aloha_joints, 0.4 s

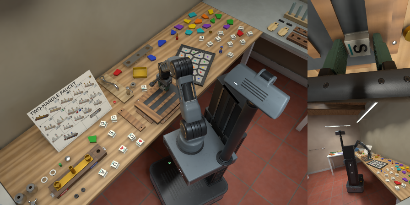R joints 98 37 104 0 39 -119, -2 -451 32, 0 0 -100, 36 -93 0, 45. Torso joints 516. Base. Camera 520 523 1419, -24 -52 -82, -90 43 -1
[1.708, 0.641, 1.824, -0.001, 0.677, -2.080, 0.48, 0.516, 0.000, 0.000, 0.000]

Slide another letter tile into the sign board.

[1.683, 0.548, 1.868, -0.001, 0.726, -2.055, 0.48, 0.516, 0.000, 0.000, 0.000]
